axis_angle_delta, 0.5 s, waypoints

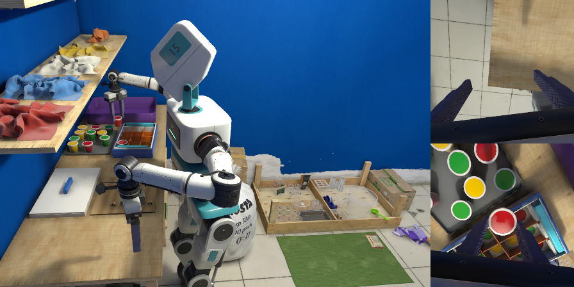R 309 -674 144, 0 0 -100, -85 -53 0, 55. L 380 349 162, 0 0 -100, 0 -100 0, 128. Base. Camera 462 1201 956, -35 -81 -47, -93 37 5

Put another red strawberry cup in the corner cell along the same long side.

right position: -6.0 -1.8 -1.6; rotation: 0.11 0.05 0.99 2.9; gripper: 5.3
left position: 0.0 0.0 0.0
base: 0.0 0.0 0.0
